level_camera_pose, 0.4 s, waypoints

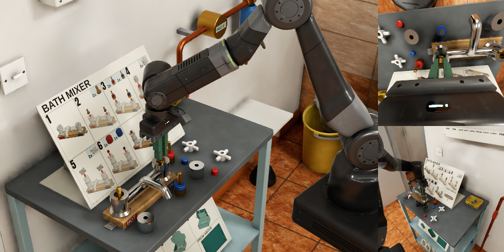R -77 943 1269, 0 100 0, -58 0 -82, 10. Base. Camera 1046, 0 56 83, 100 0 0
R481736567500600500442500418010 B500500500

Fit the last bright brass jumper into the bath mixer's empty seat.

R481738567500600500442500418000
